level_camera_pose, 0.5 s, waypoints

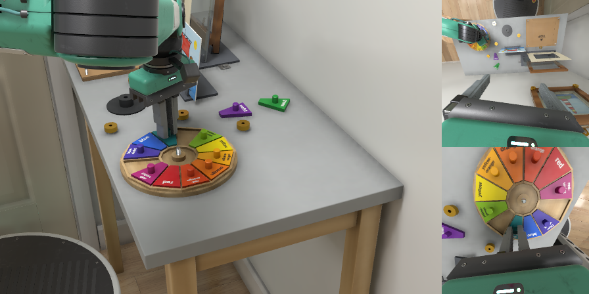R -108 552 927, 0 100 0, -71 0 -71, 11. L -58 75 1182, 0 100 0, -13 0 99, 110. Camera 1383, -1 54 84, 100 2 0
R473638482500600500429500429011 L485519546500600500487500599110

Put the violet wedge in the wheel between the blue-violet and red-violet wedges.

R473638482500600500429500429023
